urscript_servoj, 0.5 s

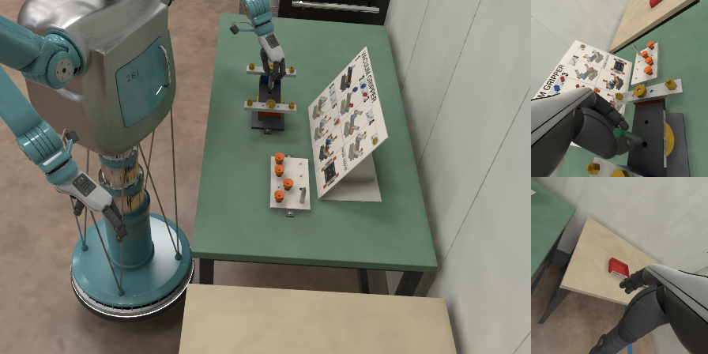R joints 10 143 -42 129 -30 5 157, 338 -455 1153, 0 0 -100, 100 0 0, 96, tips 15 -12 123, 21 106 124, 4 106 125. L joints 90 104 -112 131 -119 34 -165, 328 391 1007, 2 4 -100, -93 37 0, 13, tips 15 -31 125, 21 -59 125, 4 -59 126. Torso joints 413. Base. Camera 973 -1061 2198, -27 63 -72, 88 47 8
servoj([0.1733, 2.4955, -0.7315, 2.2511, -0.5309, 0.0937, 2.7371]) # right
rq_move(0) # right
set_thumb([0.015, -0.012, 0.123]) # right
set_index([0.021, 0.106, 0.124]) # right
set_middle([0.004, 0.106, 0.125]) # right
servoj([1.5655, 1.8109, -1.9602, 2.2808, -2.0809, 0.5961, -2.8765]) # left
rq_move(220) # left
set_thumb([0.015, -0.031, 0.125]) # left
set_index([0.021, -0.059, 0.125]) # left
set_middle([0.004, -0.059, 0.126]) # left
set_torso([0.413])
set_base([0.000, 0.000, 0.0000])

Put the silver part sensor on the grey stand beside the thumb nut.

servoj([1.5593, 1.7634, -1.9900, 2.2800, -2.1972, 0.6296, -2.7789]) # left
rq_move(227) # left
set_thumb([0.015, -0.033, 0.124]) # left
set_index([0.021, -0.058, 0.125]) # left
set_middle([0.004, -0.058, 0.125]) # left
set_base([0.000, 0.000, -0.0001])
